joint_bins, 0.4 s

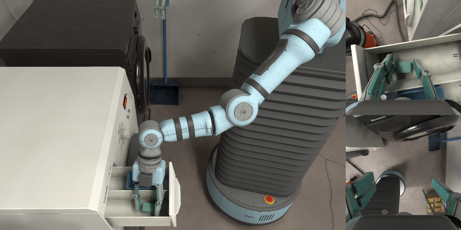R joints 70 0 45 0 -115 0, 553 -212 242, 0 0 -100, 0 -100 0, 120. L joints 34 35 45 5 -78 74, 399 583 33, -3 41 -91, 100 8 0, 46. Torso joints 326. Camera 246 922 785, 16 -68 -71, -97 -23 0

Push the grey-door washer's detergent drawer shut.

128 128 128 128 128 128 255 122 133 152 133 109 129 98 128
